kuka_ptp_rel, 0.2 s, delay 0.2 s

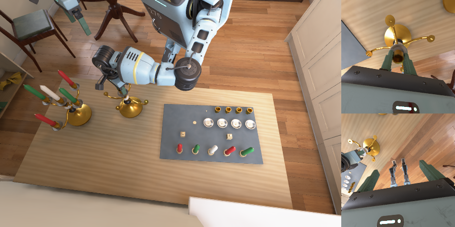R joints 126 21 -71 85 -79 114 -111, 490 -93 404, 0 0 -100, 0 -100 0, 110. L joints 105 29 -80 92 83 -96 65, 529 131 190, 2 0 -100, 5 -100 0, 28. Torso joints 442. Base. Camera 659 614 837, -29 -31 -91, -69 72 -3

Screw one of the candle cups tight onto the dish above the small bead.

L: PTP_REL {A1 -0.08, A2 -0.03, A3 0.03, A4 -0.10, A5 0.05, A6 -0.06, A7 -22.91}
L: GRIP(19.2)
